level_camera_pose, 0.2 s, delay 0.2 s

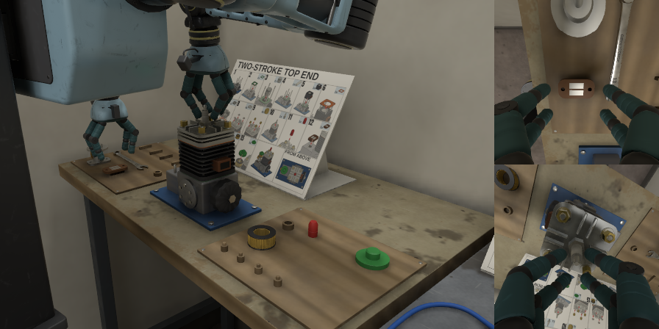R -77 207 900, 3 100 8, -91 0 42, 21, tips 19 -20 131, 19 17 132, -19 13 131, -19 -15 131. L -341 349 1067, 0 100 0, 76 0 65, 64, tips 18 40 131, 19 -40 131, -19 -40 131, -19 40 131. Base. Camera 412, 0 34 94, 100 0 0
R481552475503600508409500542021t500500500i500500500m500500500r500500500 L415587517500600500576500565064t500500500i500500500m500500500r500500500 B500500500

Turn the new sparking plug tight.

R480552475503600508405500532021t500501500i500501499m500504500r500497500
